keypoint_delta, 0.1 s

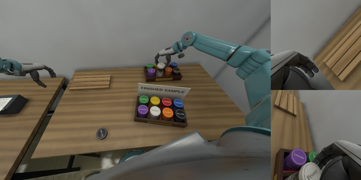R 184 388 540, -1 100 3, -81 -3 58, 48, tips 15 14 124, 21 78 125, 4 77 125. L -500 372 368, 0 100 0, -4 0 -100, 65, tips 15 -7 125, 22 -87 125, 4 -86 125. Base. Head -20 51. Camera 516, 0 78 62, 100 0 0

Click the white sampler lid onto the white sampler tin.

R501500500488499509513500492t501511499i500493499m500497500 L500500500500500495500500504t500500500m500500500
